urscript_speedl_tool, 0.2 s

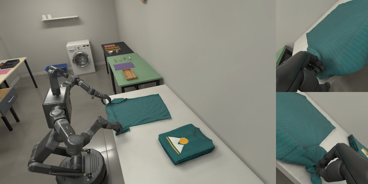R -239 993 1067, 18 98 9, 87 -20 44, 0, tips 16 38 125, 22 51 126, 8 49 126, -11 42 119, -28 49 109. L -416 996 1520, 21 98 2, -97 21 -8, 34, tips 15 -22 124, 21 -71 126, 4 -71 125, -12 -72 122, -28 -74 109. Base. Camera 1817, -4 50 87, 100 7 0

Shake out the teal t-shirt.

speedl(in_tool([0.000, 0.000, 0.000, 0.00, 0.00, 0.00]), a=5) # right
rq_move(255) # right
set_thumb([0.000, 0.000, 0.000]) # right
set_index([0.000, 0.000, 0.000]) # right
set_middle([0.000, 0.000, 0.000]) # right
set_ring([0.000, 0.000, 0.000]) # right
set_little([0.000, 0.000, 0.000]) # right
speedl(in_tool([-0.002, 0.002, -0.027, 0.00, 0.00, 0.00]), a=5) # left
rq_move(165) # left
set_thumb([0.000, 0.000, 0.000]) # left
set_index([0.000, 0.000, 0.000]) # left
set_middle([0.000, 0.000, 0.000]) # left
set_ring([0.000, 0.000, 0.000]) # left
set_little([0.000, 0.000, 0.000]) # left
set_base([0.000, 0.000, 0.00])
